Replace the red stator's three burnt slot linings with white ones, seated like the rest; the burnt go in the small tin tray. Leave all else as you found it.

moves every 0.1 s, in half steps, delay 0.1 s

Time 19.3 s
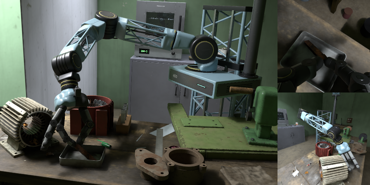C516 R453606473522581445409497459000t500487675i530598675m500511678r470598675e459523621

R500516500t500499500m500501500
R500516500
R500512500t500499500
R500506502500500502500t500498500m500501500
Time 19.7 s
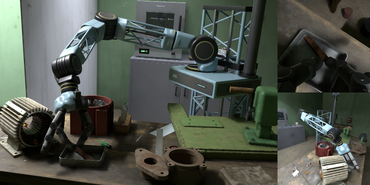C516 R453609472522580445409497459003t500486675i530598675m500512679r470598675e459524621

Rt500496500m500503500
R500492500t500492500i500509495m500508499r500509495
R500478500t500489500i500515491m500510499r500515491
R503448504502496500500t500487501i500516490m500512500r500516490e504482509
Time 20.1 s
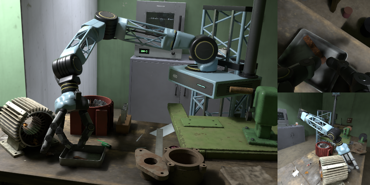C516 R453608473521581445409496459012t500482675i530602673m500517678r470602673e459523620

R506420511504490499500t500488501i500513491m500511500r500513491
R517398525508474500500i500511491r500511491
R532390541513456502500i500510492r500510492e509462496
R545400554517440505500t500498500i500507494e508468486
